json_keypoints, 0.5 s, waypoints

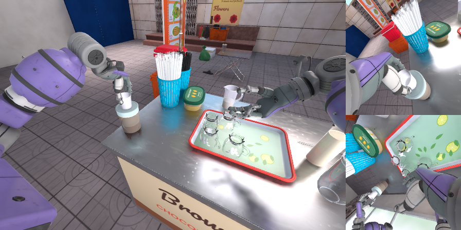R 596 43 221, -43 90 0, 16 7 -98, 66, tips 15 6 125, 24 87 125, 6 87 125, -10 40 66. L 517 447 165, -2 0 -100, -94 -34 2, 46, tips 16 -14 125, 23 -74 125, 6 -75 125, -10 -42 57. Camera 177 41 454, 69 38 -61, 48 -88 0
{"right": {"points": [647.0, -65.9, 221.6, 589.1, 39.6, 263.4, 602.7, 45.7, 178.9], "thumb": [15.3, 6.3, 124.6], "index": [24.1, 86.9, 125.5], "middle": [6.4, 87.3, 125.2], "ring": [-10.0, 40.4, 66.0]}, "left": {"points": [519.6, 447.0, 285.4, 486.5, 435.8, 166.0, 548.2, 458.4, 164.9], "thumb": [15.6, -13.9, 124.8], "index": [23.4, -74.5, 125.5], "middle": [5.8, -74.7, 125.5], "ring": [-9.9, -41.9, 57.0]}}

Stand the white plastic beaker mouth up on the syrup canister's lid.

{"right": {"points": [647.0, -66.0, 222.0, 589.1, 39.6, 263.8, 602.7, 45.6, 179.1], "thumb": [15.4, 5.7, 124.6], "index": [24.1, 87.1, 125.5], "middle": [6.3, 87.5, 125.2], "ring": [-10.0, 40.4, 66.1]}, "left": {"points": [519.5, 446.9, 284.2, 482.2, 434.2, 164.8, 552.6, 460.0, 163.6], "thumb": [15.4, -8.5, 124.7], "index": [23.6, -80.9, 125.4], "middle": [5.9, -80.9, 125.5], "ring": [-9.9, -42.0, 56.9]}}
